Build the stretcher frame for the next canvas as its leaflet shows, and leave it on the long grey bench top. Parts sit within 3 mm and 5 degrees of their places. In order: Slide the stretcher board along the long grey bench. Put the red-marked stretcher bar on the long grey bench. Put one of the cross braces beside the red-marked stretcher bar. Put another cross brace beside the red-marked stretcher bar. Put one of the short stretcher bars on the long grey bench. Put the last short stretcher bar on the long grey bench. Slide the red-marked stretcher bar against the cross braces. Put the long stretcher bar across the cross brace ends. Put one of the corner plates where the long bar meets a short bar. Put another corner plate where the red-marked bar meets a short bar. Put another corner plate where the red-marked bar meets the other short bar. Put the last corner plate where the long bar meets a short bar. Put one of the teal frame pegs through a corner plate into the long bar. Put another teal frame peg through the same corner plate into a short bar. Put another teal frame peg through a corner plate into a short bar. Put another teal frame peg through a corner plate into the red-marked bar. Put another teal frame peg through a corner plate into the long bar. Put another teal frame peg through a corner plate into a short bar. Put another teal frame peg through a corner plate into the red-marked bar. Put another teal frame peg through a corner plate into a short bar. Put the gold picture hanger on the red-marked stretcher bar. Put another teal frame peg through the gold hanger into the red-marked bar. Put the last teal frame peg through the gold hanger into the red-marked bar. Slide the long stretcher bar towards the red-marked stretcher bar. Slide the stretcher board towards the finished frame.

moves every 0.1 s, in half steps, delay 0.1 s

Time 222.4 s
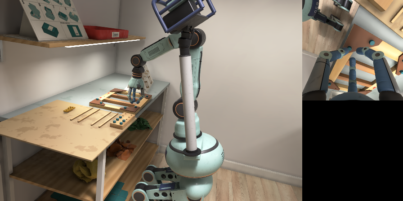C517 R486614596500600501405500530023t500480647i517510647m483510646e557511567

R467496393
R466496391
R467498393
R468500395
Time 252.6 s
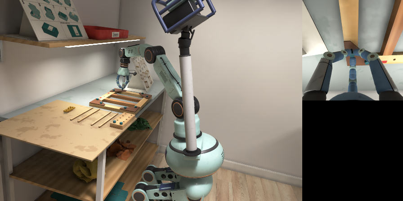C517 R458617688500600500427500432011t500487646i509505647m486509646e510544619

hold
hold
Rt500503499m504497498
hold
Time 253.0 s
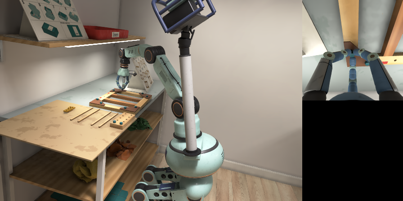C517 R458618688500600500427500432011t500487646i509505647m486509646e510544619

R501502502
R503510501
R506518499
hold
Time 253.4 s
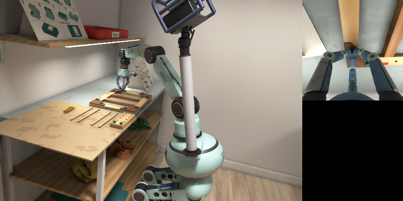C517 R459620688500600500427500432011t500487646i509505647m486508646e510544619

R503504501
hold
hold
Rt500503499i497498498m503498499
Rt500501500i499499500m501499500
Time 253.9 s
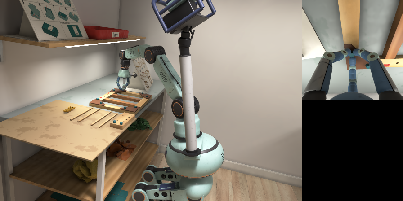C517 R459621688500600500427500432011t500487646i509505647m486508646e510544619

Rt500499500i501501500m499501500
Rt500497500i503502500m497502500
Rt500495500i505503500m496503500
Rt500496500
